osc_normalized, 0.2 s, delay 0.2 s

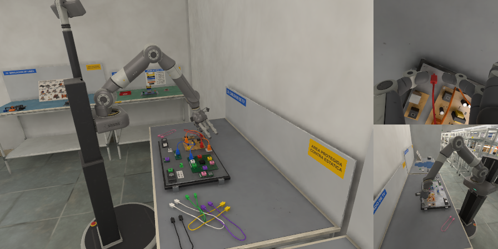R 664 -133 77, 25 -4 -97, 4 -100 5, 25, tips 0 -26 158, 30 122 159, 0 23 160, -30 124 157. Base. Camera -149 -1444 739, 43 83 -36, 87 -48 -6

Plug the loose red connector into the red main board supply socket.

[-0.034, -0.001, -0.051, 0.000, 0.000, 0.000, 0.67, 0.000, 0.000, 0.000, 0.000, 0.000, 0.000, 0.000, 0.000, 0.000, 0.000, 0.000, 0.000, 0.000, 0.000, 0.000]
